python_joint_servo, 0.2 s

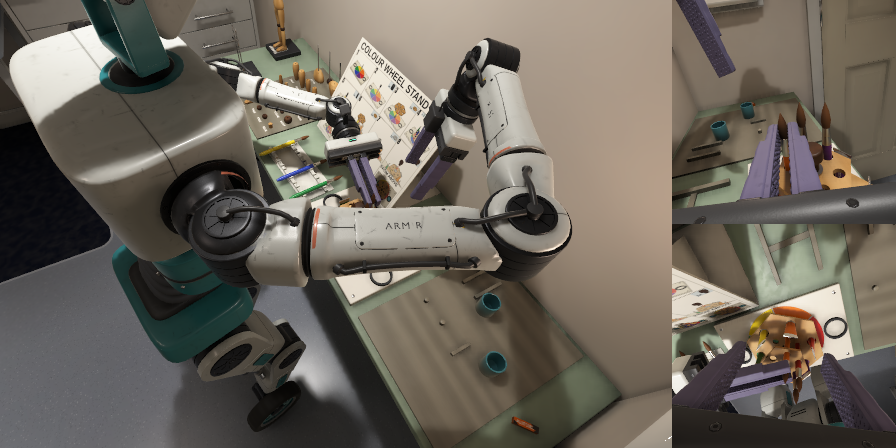R joints 96 44 -90 91 -70 95 88, 453 -195 237, -20 17 -97, -64 -77 0, 90. L joints 52 18 -74 76 -45 57 -89, 384 -148 162, -36 -91 -20, -93 37 0, 10. Torso joints 372. Base. Camera -13 -482 787, 38 44 -82, 77 -63 2
right.servo_j([1.682, 0.770, -1.571, 1.583, -1.224, 1.657, 1.534])
right.gripper.move(0.090)
left.servo_j([0.913, 0.317, -1.287, 1.326, -0.789, 0.992, -1.559])
left.gripper.move(0.010)
torso.move(0.372)
base.move(0.000, 0.000, 0.000)

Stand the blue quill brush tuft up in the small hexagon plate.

left.servo_j([0.913, 0.317, -1.287, 1.325, -0.789, 0.992, -1.560])
left.gripper.move(0.020)
